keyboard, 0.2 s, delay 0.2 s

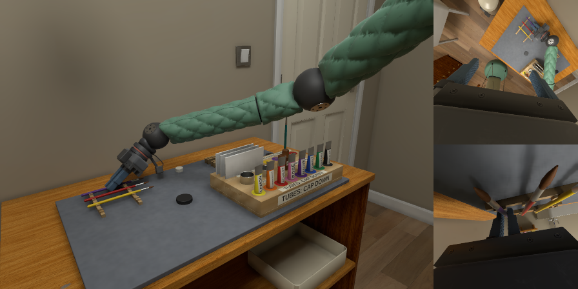R -337 373 770, -64 61 -47, 59 0 -81, 9. L -305 -221 533, 0 100 0, 45 0 89, 110. Camera 403, -1 31 95, 100 3 0

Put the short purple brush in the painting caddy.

R> r2 x3
